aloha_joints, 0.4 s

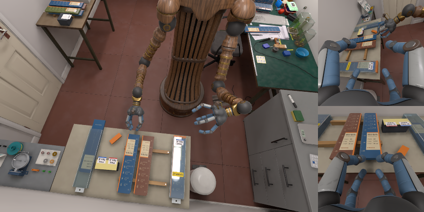R joints -89 -25 96 112 22 -54 141, 760 -431 64, 85 -2 -53, -39 -70 -60, 50, tips 0 -35 178, 34 0 178, 0 35 179, -35 0 179. L joints -6 33 10 104 60 -104 70, 742 16 295, 23 -87 -43, -83 -41 39, 120, tips 0 70 179, 69 0 179, 0 -69 179, -69 0 179. Torso joints 323. Base. Camera 1120 -207 1262, -43 -4 -90, -10 100 0
[-0.097, 0.582, 0.179, 1.807, 1.046, -1.814, 1.218, 0.61, 0.000, 0.070, 0.179, 0.069, 0.000, 0.179, 0.000, -0.069, 0.179, -0.069, 0.000, 0.179, -1.560, -0.437, 1.668, 1.948, 0.379, -0.938, 2.457, 0.26, 0.000, -0.035, 0.178, 0.034, 0.000, 0.178, 0.000, 0.035, 0.179, -0.035, 0.000, 0.179, 0.323, 0.000, 0.000, 0.000]

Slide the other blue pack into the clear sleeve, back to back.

[-0.097, 0.583, 0.179, 1.805, 1.046, -1.813, 1.217, 0.61, 0.000, 0.070, 0.179, 0.070, 0.000, 0.179, 0.000, -0.070, 0.179, -0.070, 0.000, 0.179, -1.612, -0.451, 1.695, 1.895, 0.386, -0.900, 2.459, 0.26, 0.000, -0.034, 0.179, 0.035, 0.000, 0.178, 0.000, 0.034, 0.179, -0.034, 0.000, 0.179, 0.323, 0.000, 0.000, 0.000]
